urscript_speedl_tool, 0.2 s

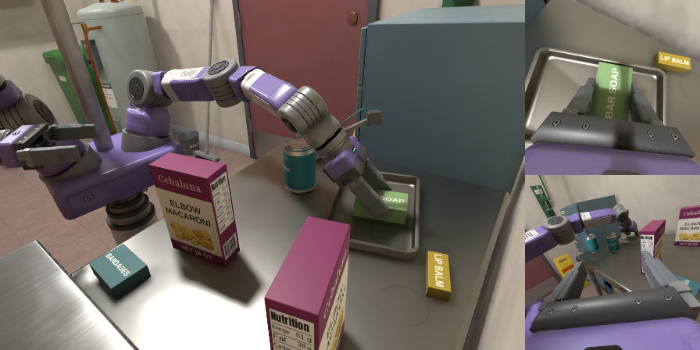R -370 222 570, 99 7 13, 13 2 -99, 94. L 197 363 516, 63 73 -27, -39 0 -92, 59. Camera 413, -4 50 87, 100 9 0

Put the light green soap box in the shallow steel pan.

speedl(in_tool([0.000, 0.000, 0.000, 0.00, 0.00, 0.00]), a=5) # right
rq_move(0) # right
speedl(in_tool([-0.030, 0.002, 0.036, -0.01, -0.01, -0.04]), a=5) # left
rq_move(103) # left
